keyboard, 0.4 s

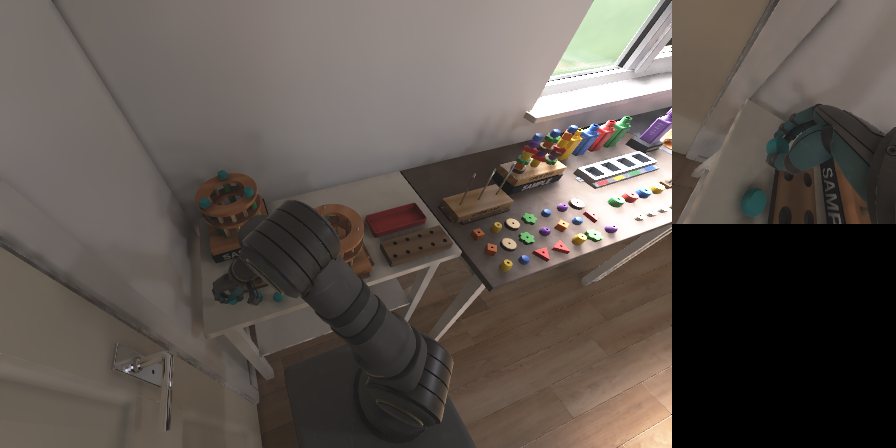R -274 687 320, 0 100 0, -100 0 0, 20, tips 13 23 104, 20 56 105, 5 57 105. Base. Camera 743, 0 76 64, 100 0 0

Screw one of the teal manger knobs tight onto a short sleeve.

> a1 r1 w1 x15 B 34 -4 0.0
